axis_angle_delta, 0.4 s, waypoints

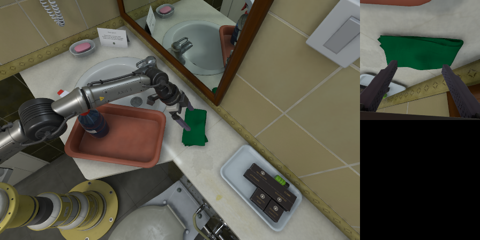R 624 371 921, 51 -5 -86, 10 100 0, 80. Camera 566 47 1538, 3 45 -89, 100 7 7

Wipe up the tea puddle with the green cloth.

position: -3.1 0.2 5.3; rotation: -0.54 0.84 -0.07 0.2
